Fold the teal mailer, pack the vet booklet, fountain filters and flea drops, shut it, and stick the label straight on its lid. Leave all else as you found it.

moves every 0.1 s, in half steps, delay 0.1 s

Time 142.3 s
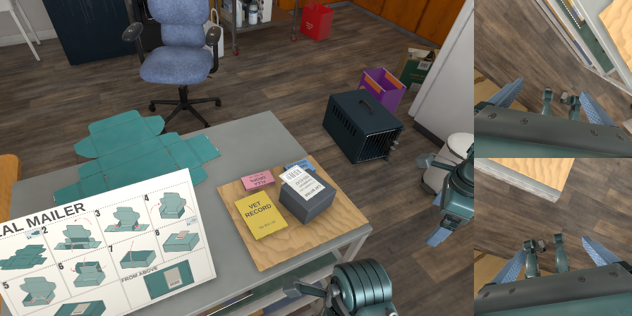C546 R610643345500600501552499586110e670601388 L539654294500600501552500586110e559610222

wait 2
B500498502
B500495504
B501493506
B501491507
B501489509
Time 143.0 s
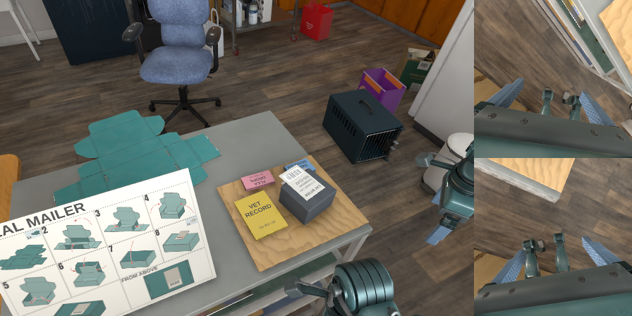C546 R609643346500600501550499587110e669601391 L540654294500600501550500586110e561610222

B501486511
B501484512
B501482514
B502481516
B502479517
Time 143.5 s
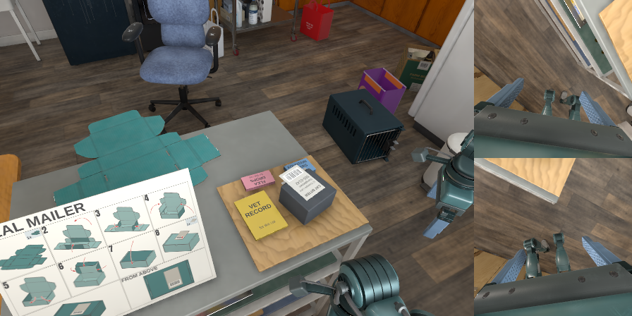C546 R609643352500600501545499589110e666601399 L543654295500600501545500589110e567610225

B502477518
B502475520
B503473522
B503471523
B503470524
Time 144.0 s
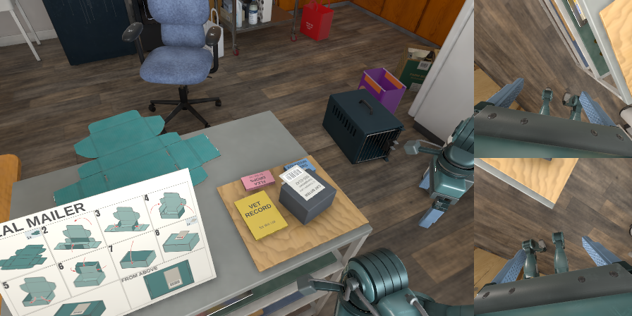C546 R608643360500600501537499593110e662601411 L547654298500600501538500593110e576610229

B503469525
B503468526
B503466527
B503465528
B503464529
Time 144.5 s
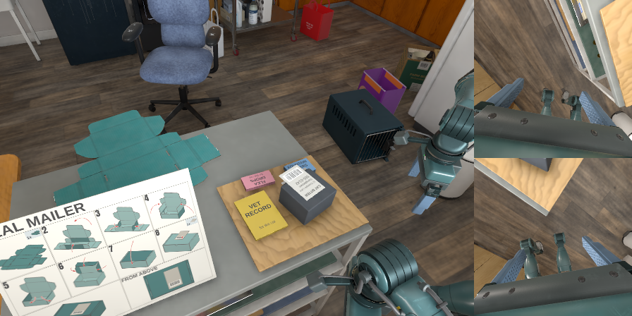C546 R607643368499600501529499596110e654601425 L551654301499600500529500596110e588610236

B504463530
B504462530
B504462530
B504461531
B504461531
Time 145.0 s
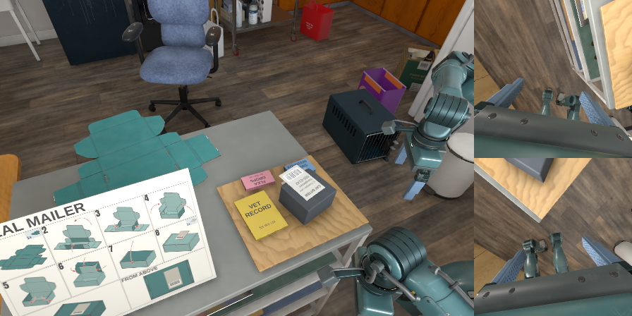C546 R603643379499600501517499599110e644601441 L556654306499600500518500598110e600610246

B504461532
B504461532
B504461531
B504461531
B504461531
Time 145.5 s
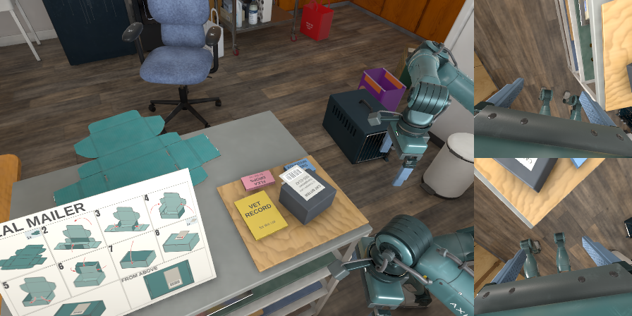C546 R599643390499600501505499600110e631601456 L561654311499600500505500600110e612610257

B504461531
B504462531
B504462530
B503463529
B503465529
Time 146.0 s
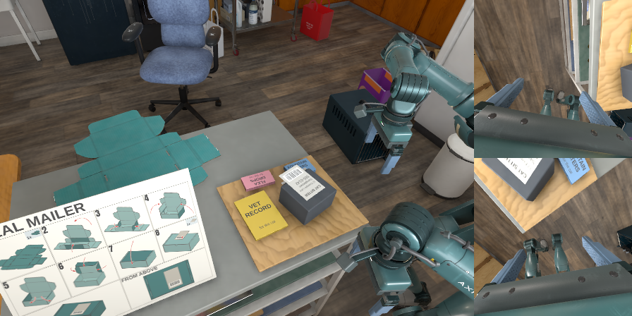C546 R593643400499600501493499600110e617601470 L564654317499600500494500600110e622610269

B503466528
B504466527
B503467526
B503469525
B503471524
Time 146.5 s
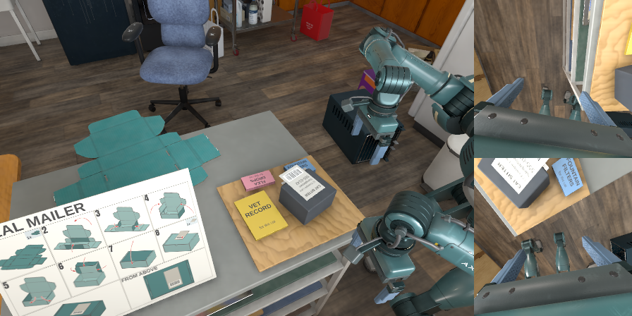C546 R587643407499600500483499599110e604601479 L567654322499600500483500599110e629610281

B503472523
B502473521
B502475519
B502477518
B502479517
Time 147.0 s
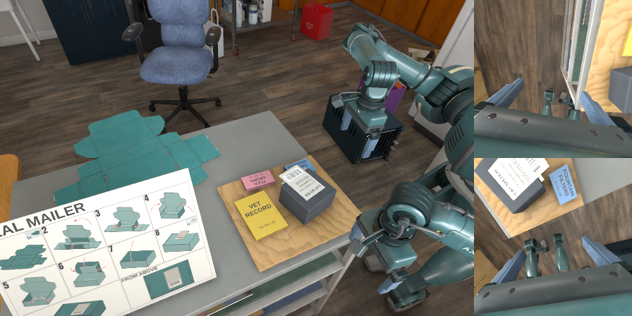C546 R581643413499600500475499597110e593601486 L569654327499600500475500597110e634610290

B502481516
B501483514
B501485512
B501487510
B501489509
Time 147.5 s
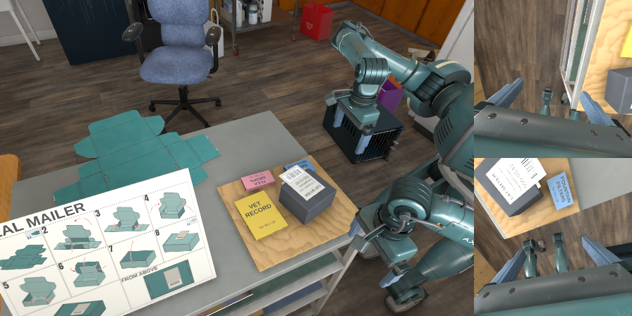C546 R578643416499600500470499595110e585601490 L570654329499600500470500596110e637610296

B501491507
B501493505
B500496504
B500498502
hold
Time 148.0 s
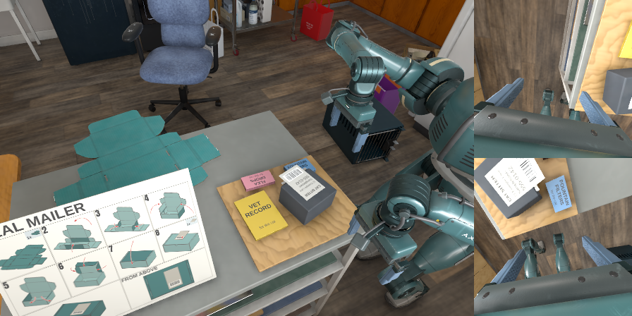C546 R577643417499600500468499595110e583601491 L570654330499600500469500595110e637610299

B500498500
B500495501
B500492501
B500490501
B500488502
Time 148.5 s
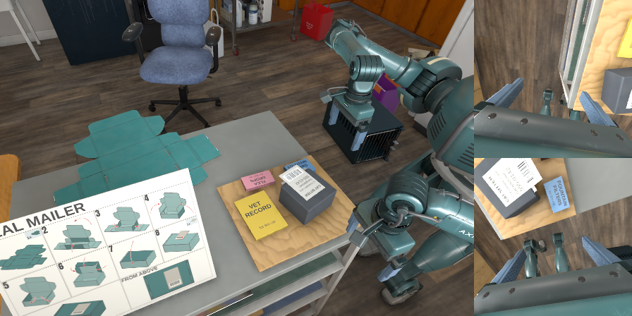C546 R575643421499600500468499595110e581601494 L569654334499600500468500595110e637610301

B500486502
B500484502
B500482503
B501480504
B501478503
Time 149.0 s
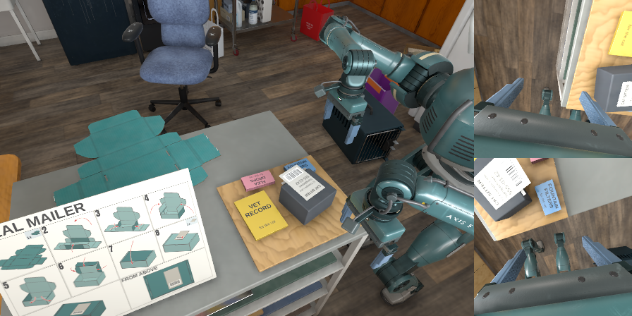C546 R572643428499600500467499594110e577601502 L567654341499600500467500595110e635610310

B500476503
B500475504
B501473505
B501471504
B500470504
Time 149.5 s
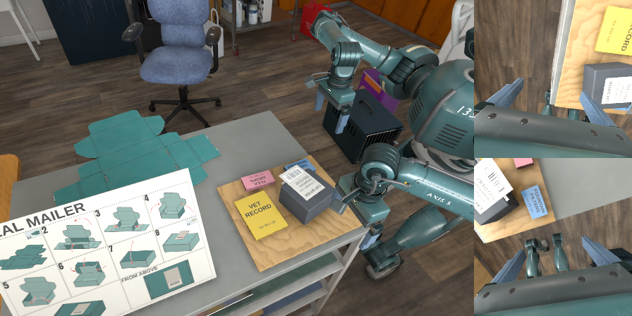C546 R567643440499600500466499594110e571601514 L563654353499600500466500594110e631610323

B500468505
B501467505
B501465505
B500465505
B500464506
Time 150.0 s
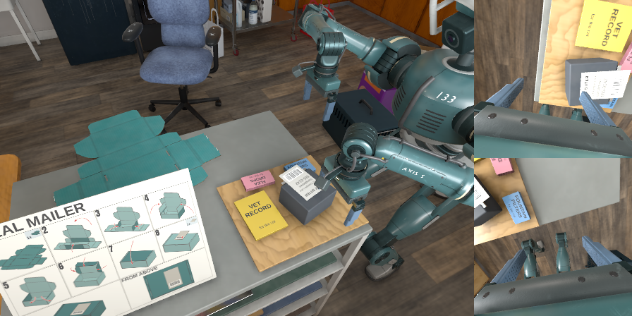C546 R560643457499600500464499593110e563601529 L558654370499600500464500593110e627610339

B501463506
B501462506
B501461506
B501461506
B501461506
